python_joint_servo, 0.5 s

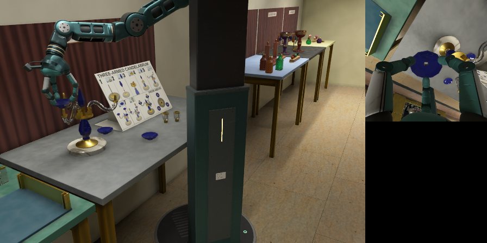R joints -99 55 40 26 -66 135, -55 599 270, 3 -2 -100, 76 -65 3, 58, tips 0 -35 152, 32 19 153, -34 19 153. Torso joints 826. Base. Camera -1264 518 587, 89 -29 -35, -31 -95 -2
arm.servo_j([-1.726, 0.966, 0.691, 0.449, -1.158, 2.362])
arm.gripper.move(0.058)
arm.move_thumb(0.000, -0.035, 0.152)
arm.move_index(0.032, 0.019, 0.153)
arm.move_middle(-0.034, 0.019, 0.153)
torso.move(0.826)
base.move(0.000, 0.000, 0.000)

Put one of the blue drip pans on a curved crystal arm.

arm.servo_j([-1.728, 0.968, 0.635, 0.460, -1.109, 2.337])
arm.gripper.move(0.043)
arm.move_thumb(0.000, -0.021, 0.148)
arm.move_index(0.016, 0.009, 0.147)
arm.move_middle(-0.017, 0.010, 0.147)
